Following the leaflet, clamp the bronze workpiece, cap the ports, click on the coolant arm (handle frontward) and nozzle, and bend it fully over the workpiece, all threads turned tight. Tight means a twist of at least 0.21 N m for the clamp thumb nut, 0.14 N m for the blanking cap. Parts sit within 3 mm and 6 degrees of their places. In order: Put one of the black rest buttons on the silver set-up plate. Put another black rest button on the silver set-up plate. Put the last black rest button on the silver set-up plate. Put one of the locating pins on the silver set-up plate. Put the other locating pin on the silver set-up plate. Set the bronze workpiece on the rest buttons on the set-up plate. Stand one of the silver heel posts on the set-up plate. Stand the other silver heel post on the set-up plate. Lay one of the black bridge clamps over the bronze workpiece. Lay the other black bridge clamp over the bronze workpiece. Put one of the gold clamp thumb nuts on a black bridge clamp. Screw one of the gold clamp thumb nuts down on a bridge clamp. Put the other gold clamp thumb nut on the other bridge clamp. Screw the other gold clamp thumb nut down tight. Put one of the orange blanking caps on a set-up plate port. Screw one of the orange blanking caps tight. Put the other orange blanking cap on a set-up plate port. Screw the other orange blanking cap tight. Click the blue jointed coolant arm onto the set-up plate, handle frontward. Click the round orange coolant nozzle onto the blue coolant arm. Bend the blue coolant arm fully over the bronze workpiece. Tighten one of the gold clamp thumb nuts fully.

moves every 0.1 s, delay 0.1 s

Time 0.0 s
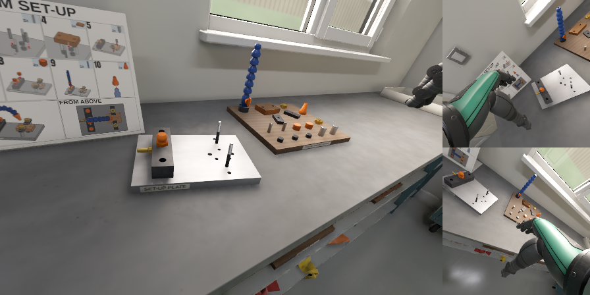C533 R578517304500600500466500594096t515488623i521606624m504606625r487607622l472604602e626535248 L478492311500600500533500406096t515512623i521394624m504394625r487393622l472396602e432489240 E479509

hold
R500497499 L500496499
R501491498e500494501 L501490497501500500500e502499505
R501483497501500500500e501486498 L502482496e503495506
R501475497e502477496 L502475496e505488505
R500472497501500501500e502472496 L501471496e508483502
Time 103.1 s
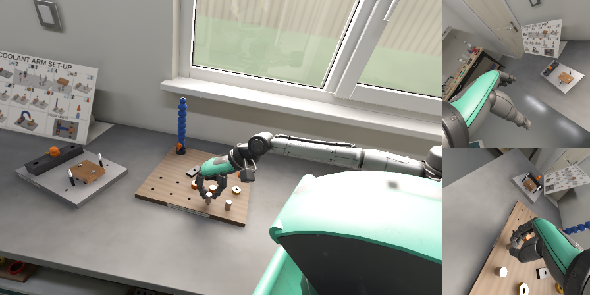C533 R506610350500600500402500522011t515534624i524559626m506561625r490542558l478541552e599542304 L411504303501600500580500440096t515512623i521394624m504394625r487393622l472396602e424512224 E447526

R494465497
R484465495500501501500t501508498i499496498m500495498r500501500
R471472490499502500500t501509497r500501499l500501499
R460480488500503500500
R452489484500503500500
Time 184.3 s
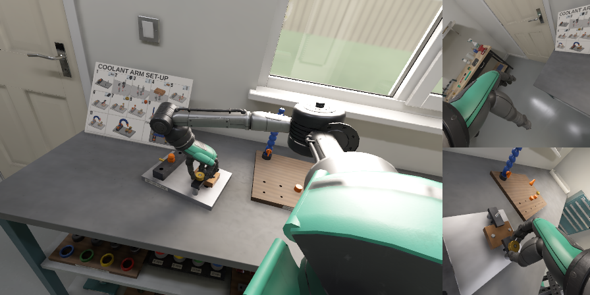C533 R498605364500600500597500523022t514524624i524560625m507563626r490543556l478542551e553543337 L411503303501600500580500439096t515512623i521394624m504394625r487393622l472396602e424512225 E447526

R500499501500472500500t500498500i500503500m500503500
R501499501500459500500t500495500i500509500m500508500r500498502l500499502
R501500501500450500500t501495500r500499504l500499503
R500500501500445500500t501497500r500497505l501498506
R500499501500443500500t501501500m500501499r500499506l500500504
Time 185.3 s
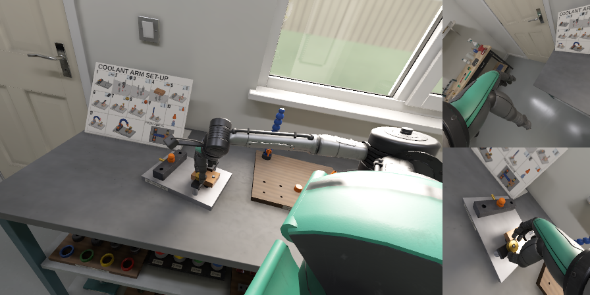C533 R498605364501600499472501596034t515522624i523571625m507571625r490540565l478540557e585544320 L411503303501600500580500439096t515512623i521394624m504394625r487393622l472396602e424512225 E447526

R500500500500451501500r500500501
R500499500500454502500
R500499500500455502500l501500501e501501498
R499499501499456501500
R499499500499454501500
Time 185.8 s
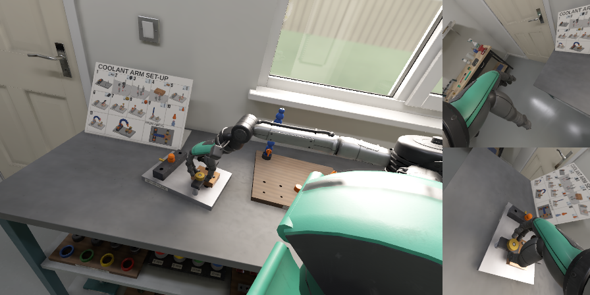C533 R498605364501600500410501543033t515522624i523571625m507571625r490540566l479539559e592544313 L411503303501600500580500440096t515512623i521394624m504394625r487393622l472396602e424512225 E447526

R499499500499452501500
R499499499499449501500
R499499499499446500500
R499499498499444500500
R499499498499443500500
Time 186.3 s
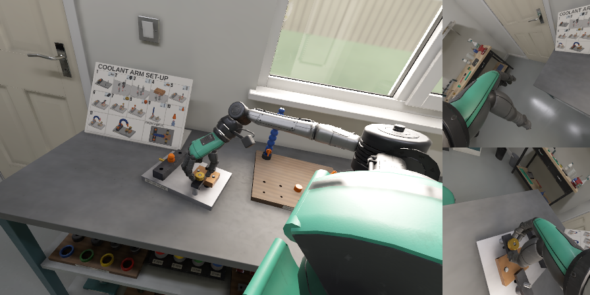C533 R498605363500600501409501458033t515523624i523571625m507571625r490540566l479540559e582544322 L411503303500600500580500439096t515512623i521394624m504394625r487393622l472396602e424512225 E447526

R499500499499443500500e454495527
R500500499499444499500
R500499499500444499500
R501500498500443499500
R501500499500443499500e460495512
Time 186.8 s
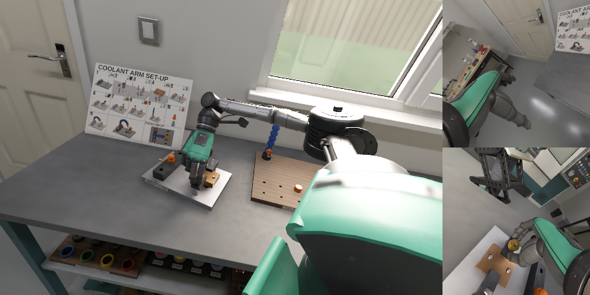C533 R498606363499600501485500401033t515523624i523571625m507571625r490540566l479540559e561543334 L411504303500600500580500440096t515512623i521394624m504394625r487393622l472396602e424512225 E447526

R501499500500444498500
R501498501500450498500
R500499500500458498500
R500500500500473499500
hold
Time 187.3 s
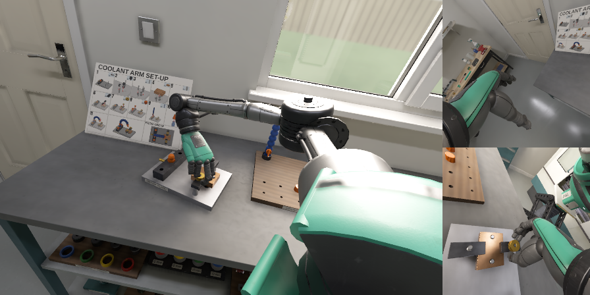C533 R498605363500600499564500424033t515523624i523571625m507571625r490540566l479540559e547541338 L411504303501600500580500440096t515512623i521394624m504394625r487393622l472396602e424512225 E447526

hold
Rt500501500
R500500499501501500500t500505500i500496500m500496500
R500499499501502500500
R500499499t500505500i500496500m500496500
R500499499500502500500t500500499i500496500m500496500
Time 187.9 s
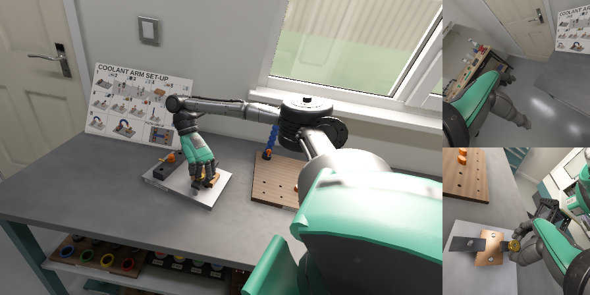C533 R498605363500600500567500426027t515526624i523568625m507568625r490540566l479540559e547541338 L411504303501600500580500439096t515512623i521394624m504394625r487393622l472396602e424512225 E447526

R500500499500504500500t500500499i500496500m500496500
R500500499500514500500t500499500i500496500m500496500
R500500500500527500500i500496500m500496500
R500499500500541500500t500499500i501500500m500496500e513501498
R500500500500551500500i500501500m500498500
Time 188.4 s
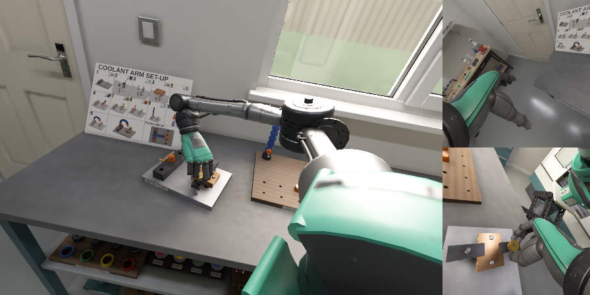C533 R498605363500600500551500414023t515525624i523563625m507563625r490540566l479540559e548542338 L411504303501600500580500440096t515512623i521394624m504394625r487393622l472396602e424512225 E447526

R500500500500555501500t501508499i500497499m499498499
R500500501500556501500t501514497i499493498m499494497r500500497l500500497
R500499501500557501500t502518495i499491497m499492496
R500499501500557501500r500500497
R500499501501557501500t503516496i498491497m500492497r500500497l501500498
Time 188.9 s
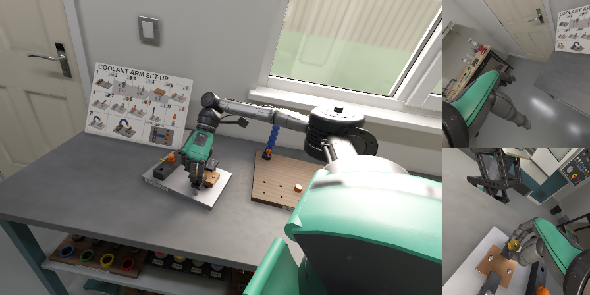C533 R498606363501600500462500408019t514528624i524563625m506562625r490540564l479540557e563543333 L411503303501600500580500439096t515512623i521394624m504394625r487393622l472396602e424512225 E447526

R500499501501556501500i498490497r500500497l501501498
R500499501501557501500l501501498e543503470
R501499502501556501500r500500497l500500498
R501499502501553501500e532503473
R501499501501549501500r500501497l500500498
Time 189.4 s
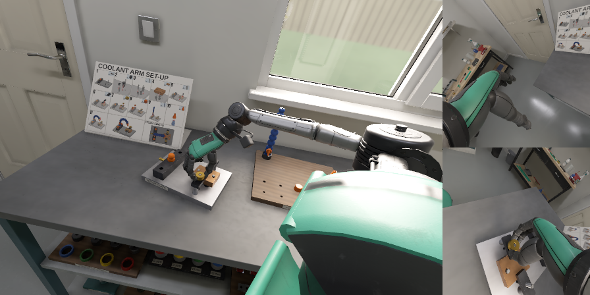C533 R497605363501600500402501481019t515528624i524563625m506561625r490540560l479540554e585544321 L411503303501600500580500439096t515512623i521394624m504394625r487393622l472396602e424511225 E447526

R500499501501547501500
R501499501501545501500e511498488
R500499501501544500500r499501499l500501499
R500499501501545500500
R500499502501546500500
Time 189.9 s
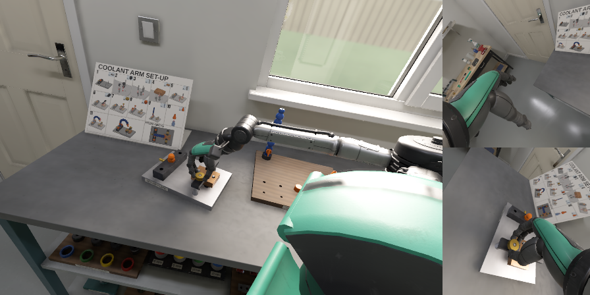C533 R498606363501600499419501558019t515528624i524563625m506561625r490541557l479541552e592544313 L411503303501600500580500440096t515512623i521394624m504394625r487393622l472396602e424512225 E447526

R501499502501549501500r500501499l500501499
R501499502501553500500
R500499501501556500500t501517495m500495498r500501499
R500499501500557500500
R500499501500558500500
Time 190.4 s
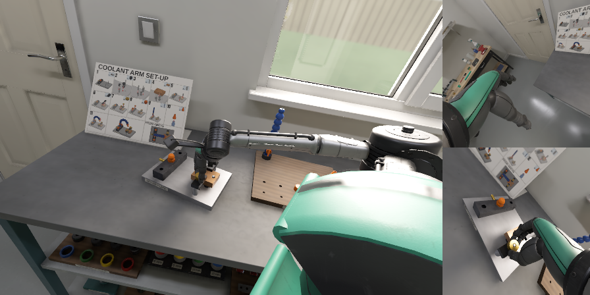C533 R498606363500600500493500600019t515527624i524562625m506560625r490542556l478542551e583543322 L411503303500600500580500440096t515512623i521394624m504394625r487393622l472396602e424512225 E447526

R500499501500558499500e450498530
R500499500500557499500
R500499500500556499500t506518495i498493498r500501500
R500500500499551499500
R500499500499543499500
